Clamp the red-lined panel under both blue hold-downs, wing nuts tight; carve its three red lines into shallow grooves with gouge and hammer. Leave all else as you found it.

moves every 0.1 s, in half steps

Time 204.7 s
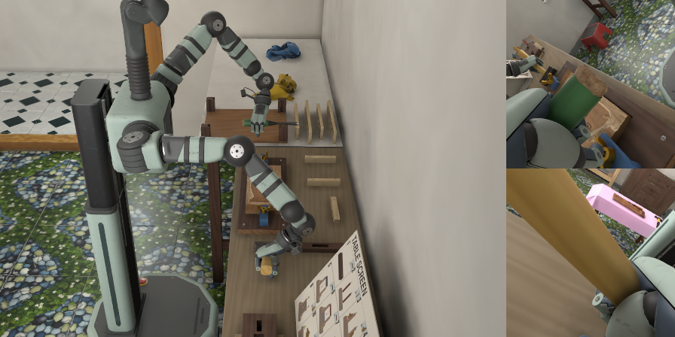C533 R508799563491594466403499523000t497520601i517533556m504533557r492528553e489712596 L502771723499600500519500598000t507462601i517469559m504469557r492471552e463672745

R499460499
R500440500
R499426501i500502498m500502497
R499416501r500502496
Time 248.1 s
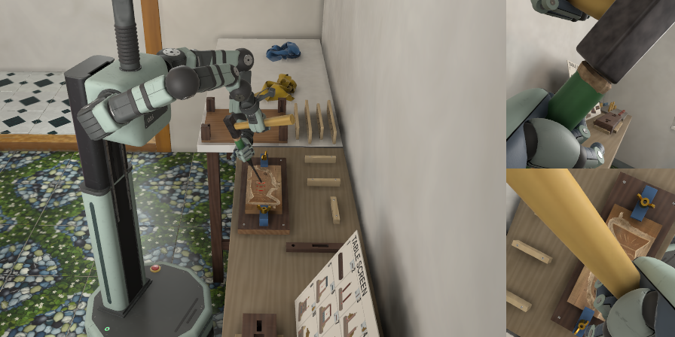C533 R515738675550545574496587450000t493533601i516533555m504534555r492530550e452664605 L483763667442520421427530562000t508462601i516468559m504470557r492471552e488711758

R458420498i502504500m501501498r499502497 L499500499
R409312498m501501497 L496496501
R435378502m501502496 L493490501
R480468499i501502497m501501495r500501495 L500490500
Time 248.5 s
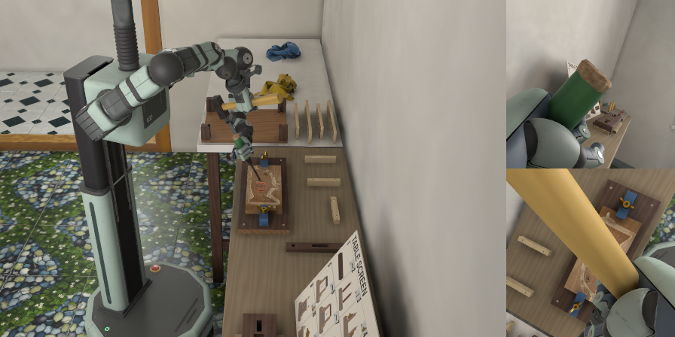C533 R503713675551543574498587450000t493533602i518534556m505534555r491531552e443653601 L482762667442521421427530562000t508462601i516468559m504470557r492471552e488710759

Ri500501496r500501494 L507506499
R541570498 L507512499
R588690497e586624528
R558640496e561596518
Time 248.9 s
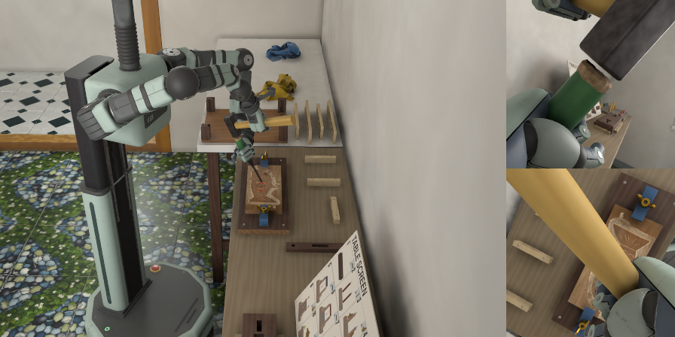C533 R516738675550544574496587451000t494533602i518534556m505533554r492529549e452664605 L483763667442521421427530562000t508462601i516468559m504470557r492471552e488711758

R459424499e470456484
R412312498i499502496m499501499r500504501e425388473 L496496501
R439376504m498502499r501504500 L497490503
R487466501i498502496m497503498 L504490502
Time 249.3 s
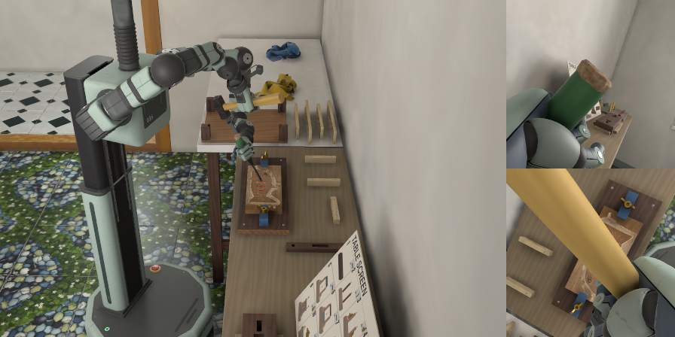C533 R504713676551544574498587450000t493532601i517534555m504534555r492532552e444654602 L483762667442521421427530562000t508462601i516468559m504470557r492471552e488710759

Rr501503498 L511504501
R541570498m499502496r501502495 L507510499
R588690497i501501497m501502496r500501494
R555640496 L494500500
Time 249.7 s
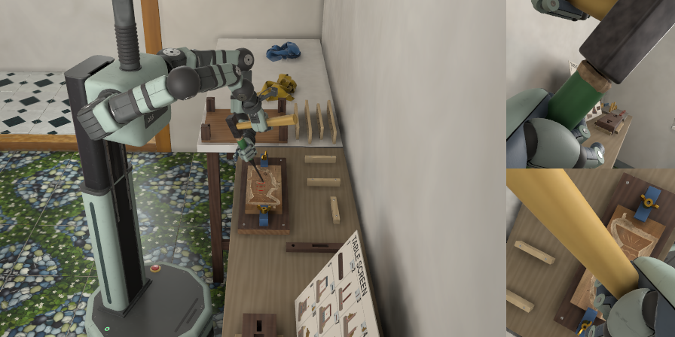C533 R517738676550544574496587451000t493533601i516533555m503534555r493531551e452665606 L485763667442520421427530562000t508462601i516468559m504470557r492471552e488711758

R458422498
R408312499i502502498m502500499r498501498 L490494501
R422376503m503500497r498501495 L482484500
R467484500r498501494 L479482500
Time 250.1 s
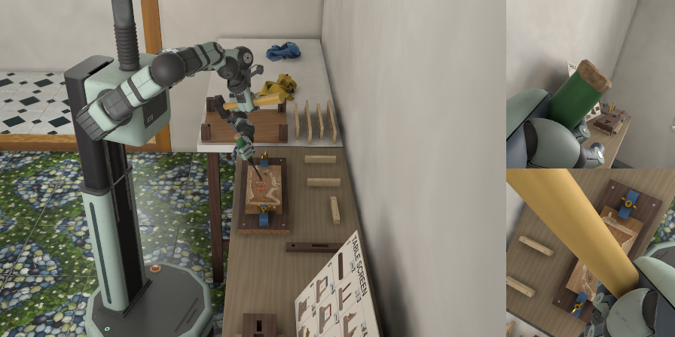C533 R504714676551543574498587450000t493533602i518533556m505533555r491531552e444653602 L482761667442521421428530562000t508462601i516468559m504470557r492471552e488710759

R500550500m502501496 L477496502
R508566500i500502497m501502495r501501494 L479508500
R504546499i499502497m499501495r502501494 L486512499
R497518497 L489508499
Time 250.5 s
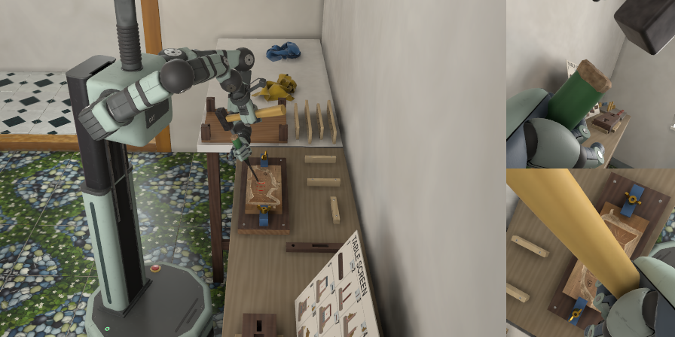C533 R507725676551544574497587451000t494533602i517533555m505533554r492531550e447658602 L480763668442520421427530562000t508462601i516468559m504470557r492471552e488711759

R493502498m498501499r501502498
Rm498502499r500503498
Rm498503499
Rm499503498r500502495
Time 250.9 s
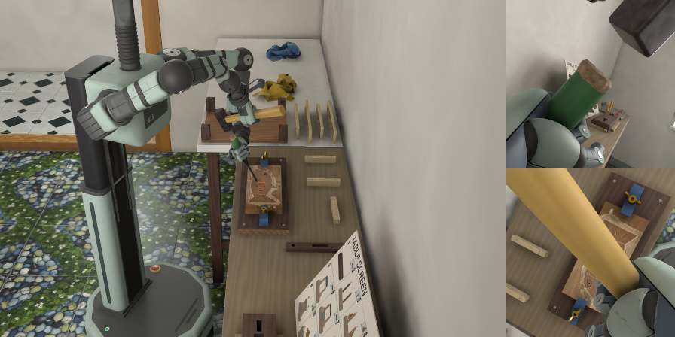C533 R506726676551543574498587451000t493533601i517533555m503534555r492532552e448659603 L479763668442520421427530562000t508462601i516468559m504470557r492471552e488711759

R497498497m500502497r501501494
R492490497498500504500i501502498m502502496
R472456493485506510500 L497496500500498497500
R457424490475512517500 L496494501499498496500
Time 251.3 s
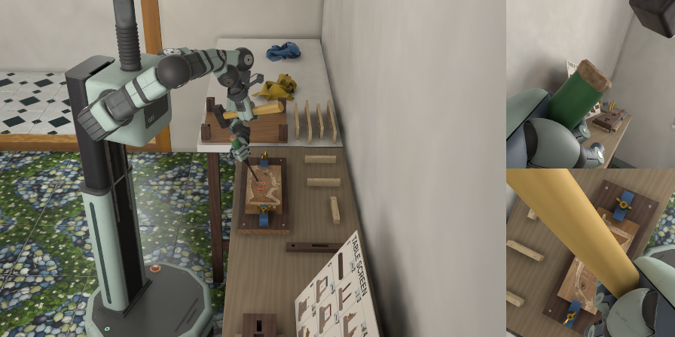C533 R503720675552550570494583445000t493533602i517533556m505534555r492531551e446655605 L480763667443521421427531561000t508462601i516468559m504470557r492471552e488711759

R465440497482510513500 L493498501
R492496500 L494506500
R558624493
R597704491500500506500 L502502496
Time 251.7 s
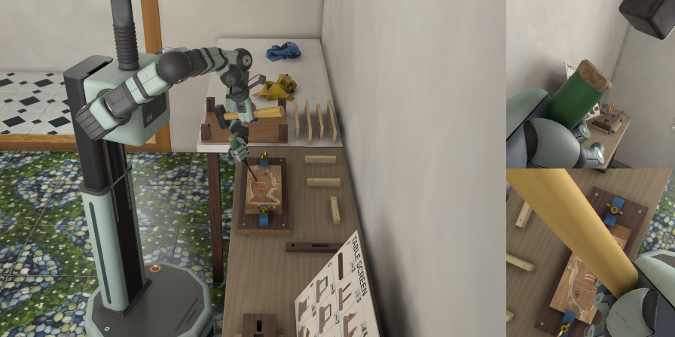C533 R508733675552556565489580441000t493533602i518533556m505534555r492531551e447656611 L478764668443521421427532561000t508462601i516468559m504470557r492471552e488712759

R523548496
R425338500i500502497m499500499r499502499 L500498500
R414326496i499502496m499500498r498503499e429408472 L493492498
R455422495m499501497r498502497 L496486496
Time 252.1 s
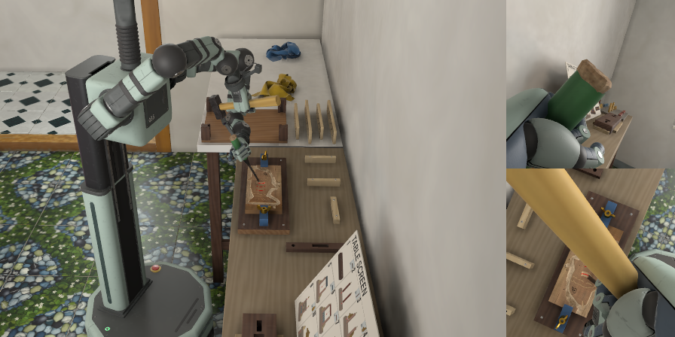C533 R500715674552556565489580441000t493533602i517534555m504533555r491531552e443650609 L479763667443522421428532561000t508462601i516468559m504470557r492471552e488711759

R500488494i499501495m499501495r498502496 L506496495
R524522497m500501495r500501494 L511510498
R568630498m500501495r501501494 L506510500
R589700498
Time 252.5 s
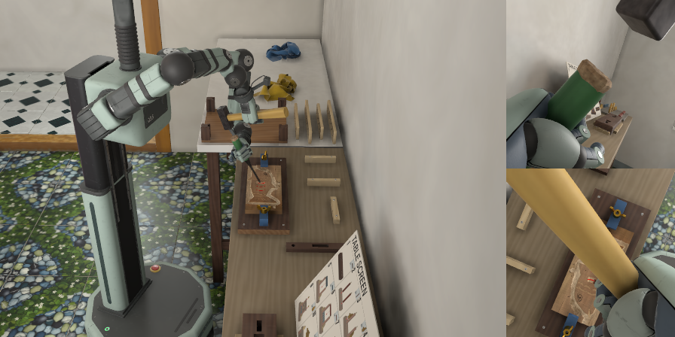C533 R511734674551556565488579440000t493532601i516533555m504533554r491531550e448656611 L481764667443521421427532561000t508462601i516468559m504470557r492471552e488712758

R511542498
R419334497 L497496497
R415330495i502503500m501502500r500503500 L495490497
R459424496i503504501r501503498 L497486497
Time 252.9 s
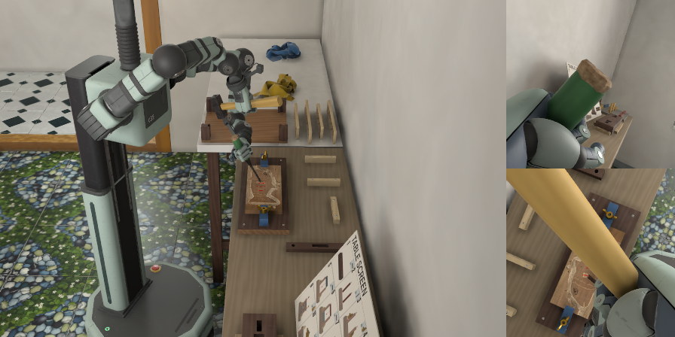C533 R502715674552556565489580441000t493532602i517533555m504533555r491531552e443650609 L481763667443522421428532561000t508462601i516468559m504470557r492471552e488711758

R503490497i503504501m502503499r501503498 L509498498
R526522499i502504500r501502495 L513510499
R567630497i500502498m501502496r500501494 L504508499
R588700497i498501496m499501495 L496500498
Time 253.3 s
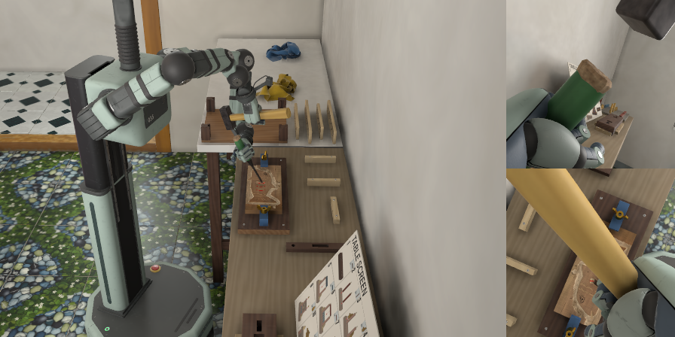C533 R513734674551556565488579440000t494533601i519535557m506534555r492531551e448657612 L483764667443521421427532561000t508462601i516468559m504470557r492471552e488712758

R510542496
R419336497i499501495m499500498r499501498 L497496500
R415328498i499500494m499500498r499502498 L497492500
R463424501i499500494m499501497 L503488500500500500500
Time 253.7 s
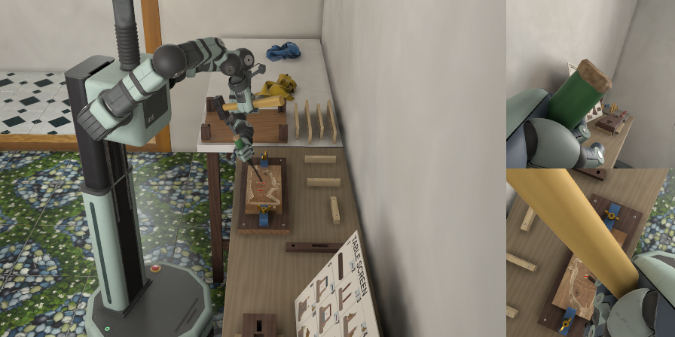C533 R504715674552555565489580441000t493533601i517533555m504533555r491531551e443651610 L482763667443522421428532561000t508462601i516468559m504470557r492471552e488711758

Ri499500494m499502496r499502495 L511498501
R521522500r500501494 L511510501
R564628497i501501496m500502496 L501508499
R587700495
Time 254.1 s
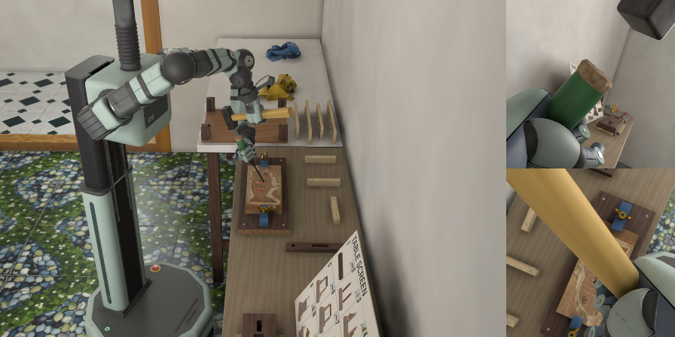C533 R514734674551556565488579440000t492532601i517532554m504533554r491531550e448657613 L484764667443521421427532561000t508462601i516468559m504470557r492471552e489712758

R511544498 L496500498
R419334497e435406467 L499496499
R405326493i501504500m501501499r500504501 L486486496
R443430490i500505502m501502498r501504499 L478480490
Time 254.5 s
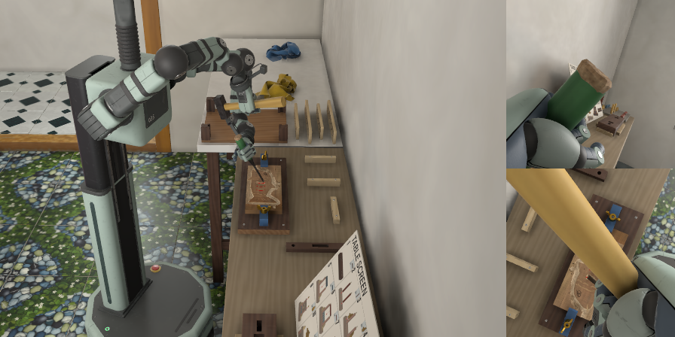C533 R504716673552556565489580441000t493532602i517533555m504534555r491531552e444651609 L483762666443522421428532561000t508462601i516468559m504470557r492471552e489711758

R490524477m502502498 L479488476
R510564467i500504500m501502496r501502496 L482504468
R511558474i500503498r501501494 L487512477
R503530489i501501496m499501495r500501494 L491512490
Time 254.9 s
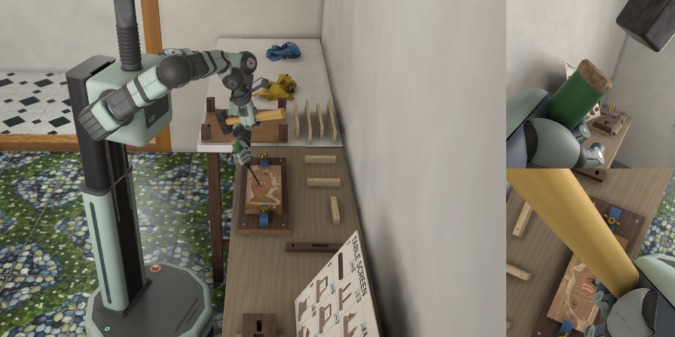C533 R507727668552556565489580441000t494533602i517536557m505534555r492532552e446655605 L481763661443521421427532561000t508462601i516468559m504470557r492471552e490712755

R494508500 L490506501
hold
R494496500500500503500i500501496m500500499r499500496
Ri500500494m500501498r499501495
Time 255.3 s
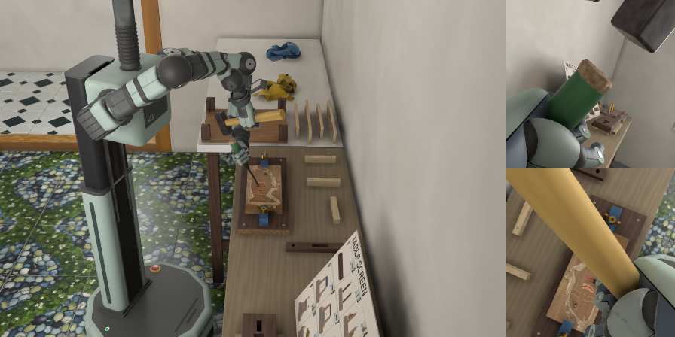C533 R506727669552555565489580441000t493533602i517534556m505533555r491531552e447656605 L480764662443521421427532561000t508462601i516468559m504470557r492471552e490713754

Ri499500494m500501497r499501494
Ri499500494m500502496
R485470498r500501494 L499500499501500501500
R468428497498498504500i500501495m500502496r501501494 L500500497504500504500
